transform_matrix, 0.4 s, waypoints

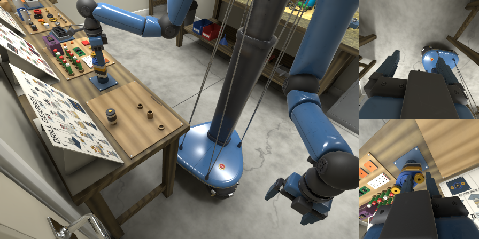R 391 -513 952, 0 0 -100, 52 86 0, 33. L 476 404 924, 0 0 -100, 0 -100 0, 94. Base. Camera 832 242 1484, -56 -36 -75, -61 79 7
right matrix: -0.857 0.515 0.004 0.391 0.515 0.857 0.000 -0.513 -0.003 0.002 -1.000 0.952; gripper: 0.033
left matrix: 1.000 0.000 0.000 0.476 0.000 -1.000 0.000 0.404 0.000 0.000 -1.000 0.924; gripper: 0.094
base: 0.000 0.000 0.000

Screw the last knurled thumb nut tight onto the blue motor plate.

right matrix: -0.915 0.403 0.003 0.391 0.403 0.915 0.001 -0.513 -0.002 0.002 -1.000 0.952; gripper: 0.039
